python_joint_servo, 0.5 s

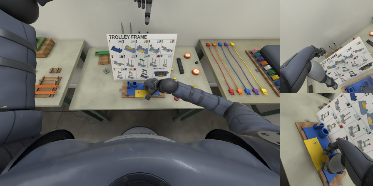R joints 33 39 -64 124 24 -70 38, 416 -60 44, 0 -1 -100, 82 57 0, 24, tips 14 27 124, 24 65 125, 6 67 125, -9 40 58, -22 41 53. L joints 108 12 -77 87 71 -97 72, 556 -26 425, 0 0 -100, -100 0 0, 96, tips 15 12 123, 21 -106 124, 4 -106 125, -13 -107 122, -28 -104 102. Torso joints 642. Base. Head 0 63. Camera 113 0 613, 45 0 -89, 0 -100 0
right.servo_j([0.578, 0.674, -1.123, 2.158, 0.426, -1.224, 0.669])
right.gripper.move(0.024)
right.move_thumb(0.014, 0.027, 0.124)
right.move_index(0.024, 0.065, 0.125)
right.move_middle(0.006, 0.067, 0.125)
right.move_ring(-0.009, 0.040, 0.058)
right.move_little(-0.022, 0.041, 0.053)
left.servo_j([1.881, 0.214, -1.352, 1.524, 1.235, -1.693, 1.254])
left.gripper.move(0.096)
left.move_thumb(0.015, 0.012, 0.123)
left.move_index(0.021, -0.106, 0.124)
left.move_middle(0.004, -0.106, 0.125)
left.move_ring(-0.013, -0.107, 0.122)
left.move_little(-0.028, -0.104, 0.102)
torso.move(0.642)
base.move(0.000, 0.000, 0.000)
head.move(-0.001, 1.100)

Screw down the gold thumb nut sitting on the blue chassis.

right.servo_j([0.902, 0.741, -1.319, 1.901, 1.352, -0.947, -0.527])
right.gripper.move(0.030)
right.move_thumb(0.015, 0.024, 0.124)
right.move_index(0.024, 0.069, 0.125)
right.move_middle(0.006, 0.070, 0.125)
right.move_ring(-0.010, 0.040, 0.062)
right.move_little(-0.021, 0.040, 0.058)
left.servo_j([1.882, 0.214, -1.352, 1.524, 1.236, -1.693, 1.253])
